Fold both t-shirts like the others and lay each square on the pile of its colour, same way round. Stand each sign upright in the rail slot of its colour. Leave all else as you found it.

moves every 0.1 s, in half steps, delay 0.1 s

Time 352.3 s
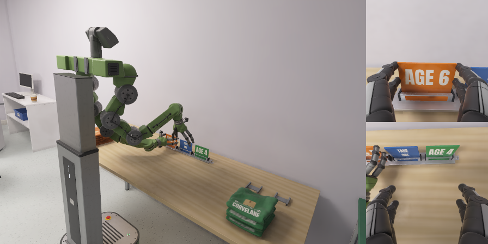C517 R509639602524593529578500438126t519428647i518572646m482572647r482428647e432619556 L485664670562506579579500438114t518565648i518435648m482435648r482565648e375632615

L498506499
L498506499
L498504499
L496502501
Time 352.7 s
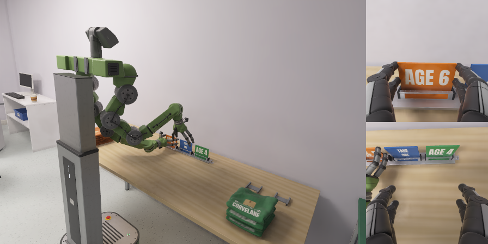C517 R509639602524593529578500438126t519428647i518572646m482572647r482428647e432619556 L486666670562506578579500438114t518565648i518435648m482435648r482565648e376632615

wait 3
L498500499500500500500t500492501i500511502m500512502r500487502
Lt499500500i500500501m500500501r500500501
Lt500501500i500499500m500499500r500501500
Lt500502500i500499500m500499500r500502500
Lt500502500i500499500m500499500r500502500
Lt500502500i500498500m500498500r500502500
Lt500502500m500497500r500502500
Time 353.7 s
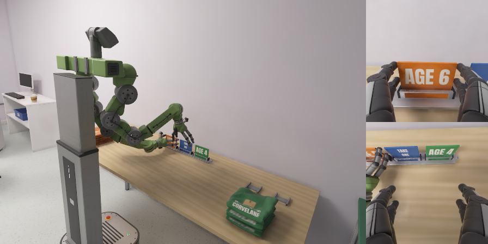C517 R509639602524593529578500438126t519428647i518572646m482572647r482428647e432619556 L486666670562506578579500438121t518568647i518432648m482432648r482569648e376632615

Lt500503500i500498500
Lt500503500m500498500r500502500
Li500498499m500499499r500502499
Lm500499499
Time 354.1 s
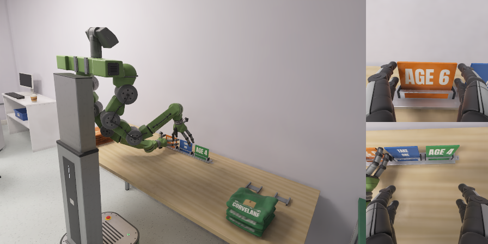C517 R509639602524593529578500438126t519428647i518572646m482572647r482428647e432619556 L486666670562506578579500438126t518572647i518429648m482429647r482571648e376632615

hold
L498496501
Li500499500m500499500
L496498499
L493498494
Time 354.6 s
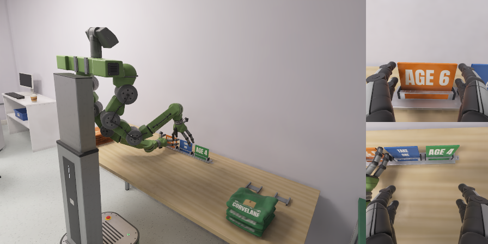C517 R509639602524593529578500438126t519428647i518572646m482572647r482428647e432619556 L486666670562506578579500438126t518573647i518428647m482428647r482572647e376632615

L492498491
L490498491
L488496490
L487496488
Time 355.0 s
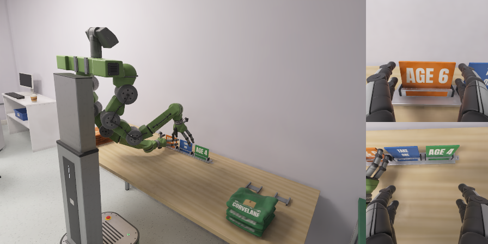C517 R509639602524593529578500438126t519428647i518572646m482572647r482428647e432619556 L484666668562506578579500438126t518573647i518427647m482427647r482572647e375632615

L487496486
L486496483
L484494483
L481492480
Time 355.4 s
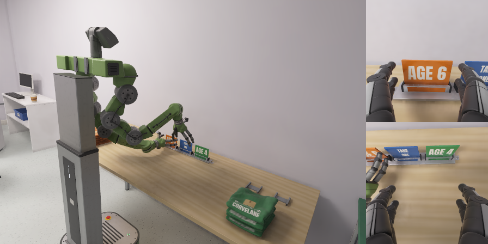C517 R509639602524593529578500438126t519428647i518572646m482572647r482428647e432619556 L482665665562506578579500438126t518573647i518427647m482427647r482572647e372633614

L480490477498500501500
L476486476492500506500
L471478477489500509500
L467472478486500511500
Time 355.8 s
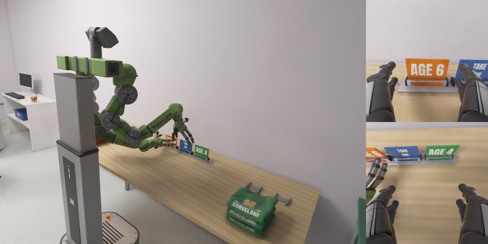C517 R509639602524593529578500438126t519428647i518572646m482572647r482428647e432619556 L478663660562511578578500438126t518573647i518427647m482427647r482572647e366634613

L463466477486500511500
L462462474486500511500
L459462477486500511500
L460460480486500511500
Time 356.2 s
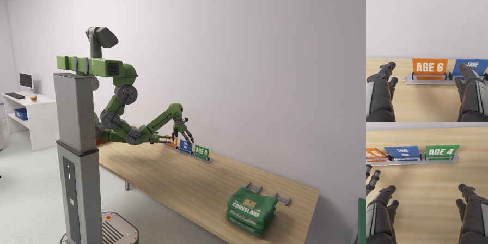C517 R509639602524593530578500438126t519428647i518572646m482572647r482428647e432619556 L470656655561524576578500438126t518573647i518427647m482427647r482572647e357634612

L461462482488500511500
L463464483488498511500
L464466487486498511500
L465466490487498509500
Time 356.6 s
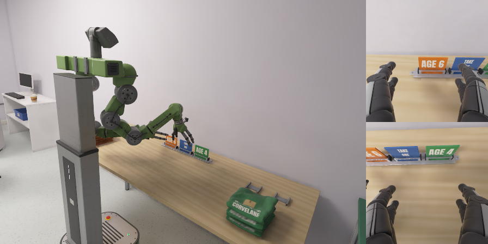C517 R509639602524593529578500438126t519428647i518572646m482572647r482428647e432619556 L462649651558536573578500438126t518573647i518427647m482427647r482572647e350632613

L465468492489500509500
L467470492489500509500
L468470495489498507500
L470472495491498508500
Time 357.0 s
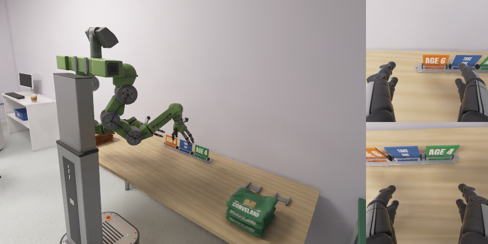C517 R509639602524593529578500438126t519428647i518572646m482572647r482428647e432619556 L455643649556546569578500437126t518573647i518427647m482427647r482572647e345629613

L472476496491498508500
L475478499492500506500
L482484499494500505500
hold
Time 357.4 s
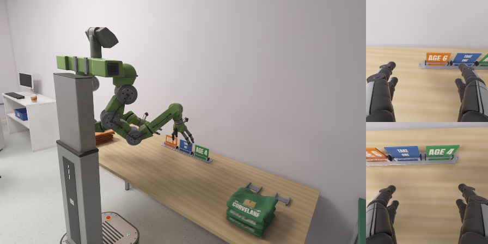C517 R509639602524593529578500438126t519428647i518572646m482572647r482428647e432619556 L450638649553552566578500437126t518573647i518427647m482427647r482572647e343627613

hold
L498498499
L498498499
hold
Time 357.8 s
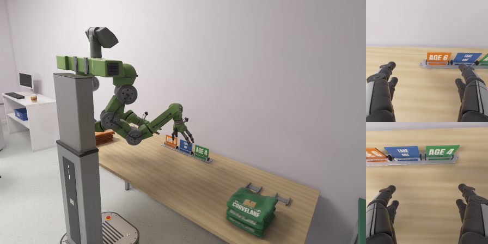C517 R509639602524593529578500438126t519428647i518572646m482572647r482428647e432619556 L449638648553553566578500438126t518573647i518427647m482427647r482572647e343627613

hold
hold
hold
hold
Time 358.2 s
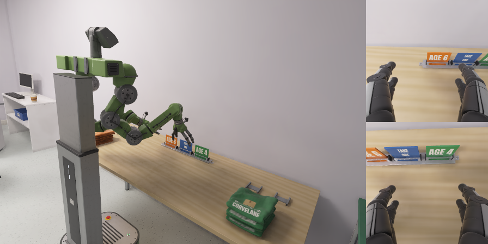C517 R509639602524593529578500438126t519428647i518572646m482572647r482428647e432619556 L449638648553553566578500438126t518573647i518427647m482427647r482572647e343627613

done
